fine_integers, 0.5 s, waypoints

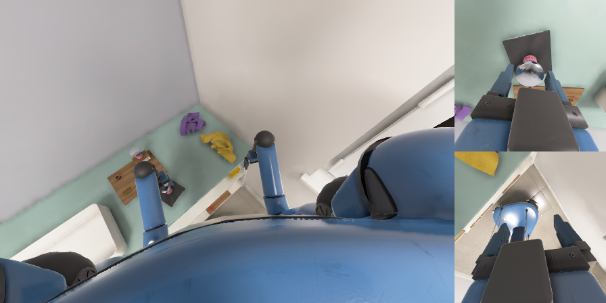R 393 -241 157, 0 0 -100, 0 -100 0, 94. L 404 242 101, 0 0 -100, -39 92 0, 68. Base. Camera 95 -16 889, 48 -12 -87, -24 -97 0
39272,-24096,15716,31415,0,-5,9400,40429,24201,10064,-6246,30758,31,6756,0,0,0

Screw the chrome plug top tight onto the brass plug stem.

39268,-24092,15706,31416,0,-4,9400,40444,24200,10017,-21182,23181,43,6756,-6,0,-6
